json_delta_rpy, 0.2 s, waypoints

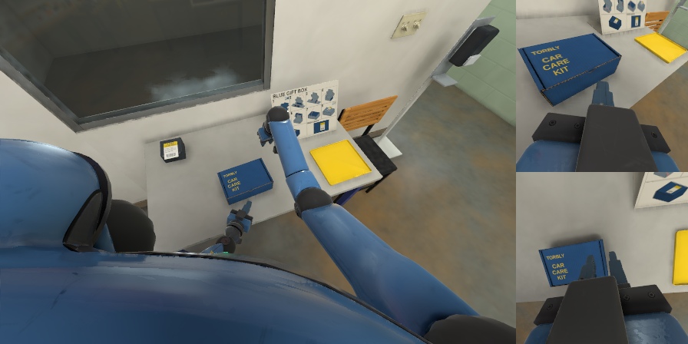R 645 148 258, 26 22 -94, 65 -76 0, 27. L 381 150 123, 92 -7 -39, -8 -100 0, 0. Base. Head 17 59. Camera 96 19 925, 49 15 -86, 29 -96 0

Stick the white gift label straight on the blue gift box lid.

{"right": {"position": {"x": -0.4, "y": 0.6, "z": -0.9}, "rotation": {"roll": -0.1, "pitch": 0.0, "yaw": 0.0}}, "left": {"position": {"x": -0.3, "y": 0.5, "z": -1.0}}, "base": {"forward": 0.0, "left": 0.1, "turn_left": 0.0}, "head": {"pan": -0.1, "tilt": 0.0}}
